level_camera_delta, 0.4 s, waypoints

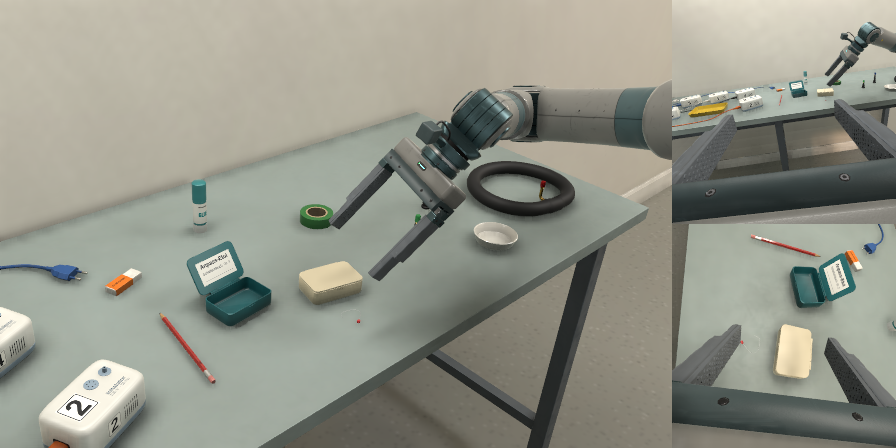R 71 576 946, -64 75 -19, -50 -21 84, 109. L 321 449 289, -64 7 77, 77 -2 64, 128. Camera 682, 3 50 87, 100 -6 0

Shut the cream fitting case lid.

R514467505500500500500 L500500500
